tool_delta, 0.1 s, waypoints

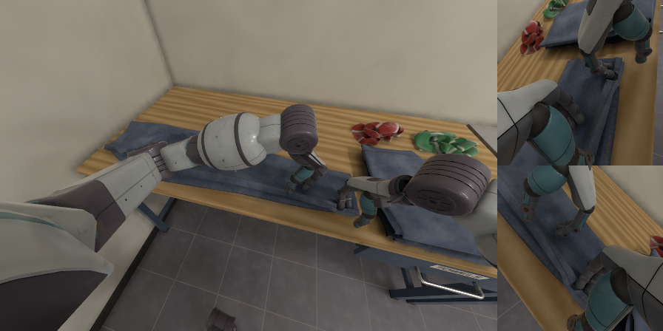R 317 486 219, 2 97 -24, -9 24 97, 50, tips 21 23 153, 30 93 155, 6 93 154. L 167 476 307, -23 96 -14, -83 -26 -48, 50, tips 22 -22 153, 30 -93 155, 6 -93 154. Base. Head 25 50. Camera 1318, 0 77 64, 100 0 0

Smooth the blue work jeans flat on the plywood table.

R500500503502500500503t500500500i500505501m500501501 L509491500499500500501t500501500i500501500m500500500 B500500500
